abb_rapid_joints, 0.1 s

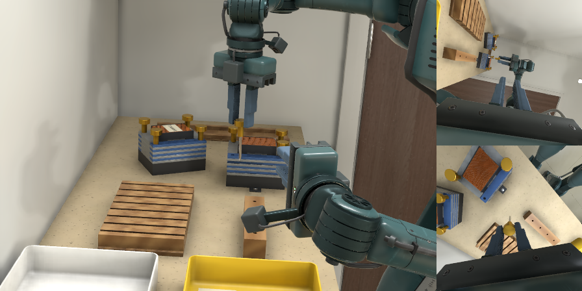R joints 88 45 -88 115 89 -91 -156, 406 -161 168, 0 0 -100, -71 71 0, 24. L joints 7 40 3 100 128 -81 17, 410 212 219, 9 -100 1, 1 1 100, 17. Torso joints 426. Base. Camera 646 1118 553, -15 -94 -32, -99 14 5
T_ROB_R: MoveAbsJ [87.7,45.3,-88.3,114.8,88.7,-90.6,-155.6], vmax, fine, tool0;
T_ROB_R: g_MoveTo 23.6;
T_ROB_L: MoveAbsJ [6.9,39.6,3.1,99.9,128.3,-80.7,17.3], vmax, fine, tool0;
T_ROB_L: g_MoveTo 16.9;
Set_torso [425.9];
Set_base [0.0,0.0,0.0];

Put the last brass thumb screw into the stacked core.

T_ROB_R: MoveAbsJ [86.6,55.0,-87.8,116.8,88.1,-90.2,-161.8], vmax, fine, tool0;
T_ROB_R: g_MoveTo 13.6;
T_ROB_L: MoveAbsJ [7.0,39.6,3.1,100.0,128.4,-80.7,17.4], vmax, fine, tool0;
Set_base [0.1,0.0,0.0];
